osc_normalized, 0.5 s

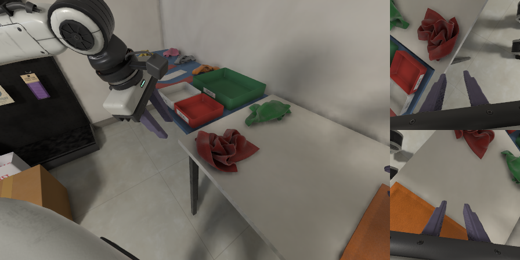R 454 -244 1021, 30 24 -92, 95 0 31, 40. L 401 250 1021, 36 -10 -93, -92 -20 -34, 41. Base. Head 26 41. Camera 146 37 1291, 68 33 -66, 43 -90 0

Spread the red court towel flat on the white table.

[0.034, 0.461, -0.073, -0.104, 0.061, 0.076, 0.38, 0.000, 0.000, 0.000, 0.000, 0.000, 0.000, 0.36, 0.000, 0.000, 0.000, 0.000, 0.000]
